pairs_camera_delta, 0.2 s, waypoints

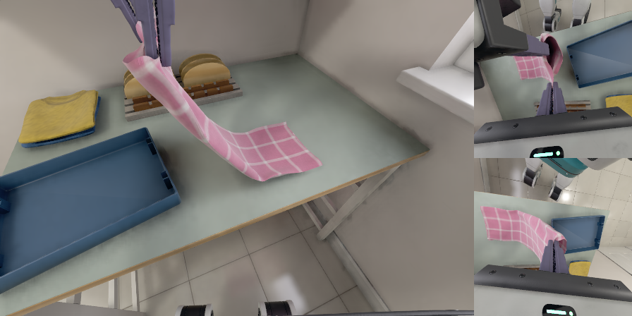R -90 -121 225, -21 63 75, -92 13 -37, 3. L -132 -183 280, 21 59 78, -92 40 -5, 3. Base. Head -2 50. Camera 390, 0 -64 -77

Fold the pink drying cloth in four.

R: position x=-4 y=-8 z=-11 rotation rx=-0.2 ry=-0.2 rz=+0.2 grip=-3 | L: position x=-3 y=-7 z=-10 rotation rx=+0.4 ry=+0.2 rz=-0.2 grip=-3 | base forward=+0 left=+0 turn_left=+0.0
